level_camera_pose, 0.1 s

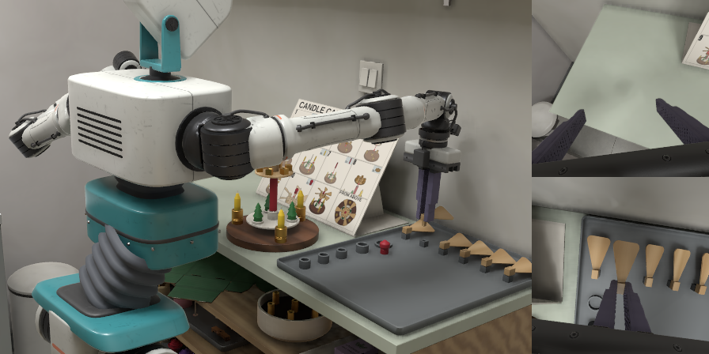R 380 536 1562, -3 100 -2, 58 0 -82, 12. L -286 460 1931, 24 87 44, 88 0 -48, 128. Base. Camera 618, 1 28 96, 100 -2 0
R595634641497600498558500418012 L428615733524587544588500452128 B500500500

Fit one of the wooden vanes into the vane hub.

R590625642497600499556500417000
